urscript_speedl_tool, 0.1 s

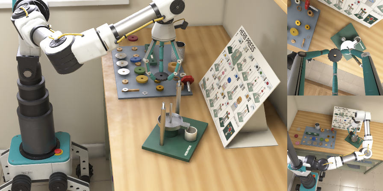R 75 816 1367, 0 100 1, 1 1 -100, 47, tips 0 -30 199, 25 15 199, -26 15 199. Base. Camera 1025, 1 55 83, 100 -2 0

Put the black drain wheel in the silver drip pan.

speedl(in_tool([0.063, 0.149, 0.045, 0.01, -0.03, -0.22]), a=5)
rq_move(209)
set_thumb([0.000, 0.000, 0.000])
set_index([0.000, 0.000, 0.000])
set_middle([0.000, 0.000, 0.000])
set_base([0.000, 0.000, 0.00])
